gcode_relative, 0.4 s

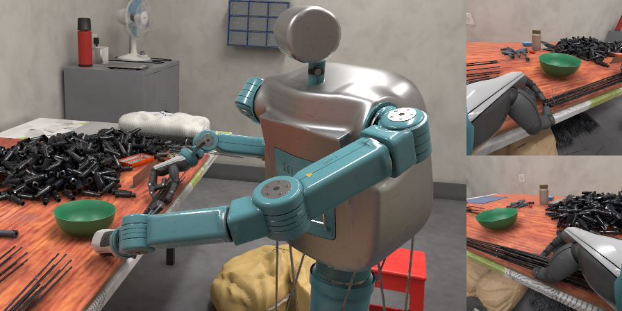R 329 -417 20, 45 49 -75, 74 -67 0, 15, tips 15 24 124, 16 62 124, 6 47 62. L 566 -162 2, -52 -48 -71, -65 76 -3, 6, tips 17 -31 107, 18 -60 108, 6 -44 67. Camera 1037 902 553, -57 -78 -26, -81 58 4

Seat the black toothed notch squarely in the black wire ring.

T1 G91 G1 X0.0 Y0.0 Z0.0 A0.0 B0.0 C0.0 S0.6
T2 G91 G1 X-2.8 Y-3.2 Z0.4 A0.0 B0.0 C0.0 S2.9
